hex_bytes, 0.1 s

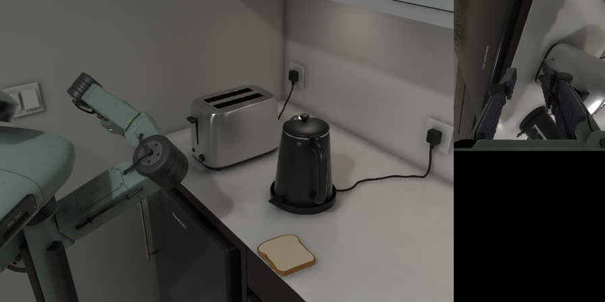R -258 655 1288, 51 79 34, 43 -58 69, 36. Camera 1685, -2 48 88, 100 3 0

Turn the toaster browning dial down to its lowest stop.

7BC81C8787387EAA30B27
